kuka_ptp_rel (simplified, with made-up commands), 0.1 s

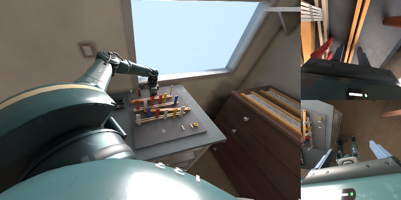R joints 149 30 -117 91 -41 98 -128, 390 -145 473, 0 0 -100, 0 -100 0, 110. L joints 91 57 -122 65 -75 62 -27, 499 486 36, 0 1 -100, 51 86 0, 40. Torso joints 453. Base. Head 47 42. Camera 86 61 547, 51 54 -67, 73 -68 0

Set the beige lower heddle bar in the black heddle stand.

L: PTP_REL {A1 0.06, A2 0.16, A3 -0.03, A4 0.17, A5 -0.06, A6 -0.03, A7 -0.01}
L: GRIP(0.4)
